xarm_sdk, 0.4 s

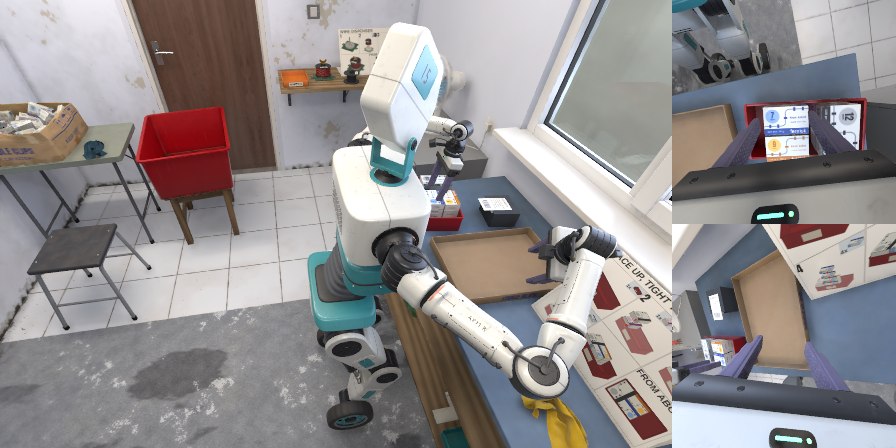R 466 -177 225, 15 48 -86, -34 -80 -50, 78. L 378 299 141, -15 1 -99, 4 100 1, 89. Base. Camera -185 -707 955, 12 72 -68, 99 -15 1
right.set_servo_cartesian([466.3, -177.5, 225.2, -149.8, 2.3, -21.5])
right.set_gripper_position(519)
left.set_servo_cartesian([378.0, 299.5, 141.4, 179.6, -8.8, 177.5])
left.set_gripper_position(590)
base.move(0.0, 0.0, 0.0)

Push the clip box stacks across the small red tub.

right.set_servo_cartesian([466.4, -177.4, 225.2, -149.8, 2.3, -21.5])
left.set_servo_cartesian([383.2, 285.8, 142.9, 178.5, -7.4, 193.8])
left.set_gripper_position(541)
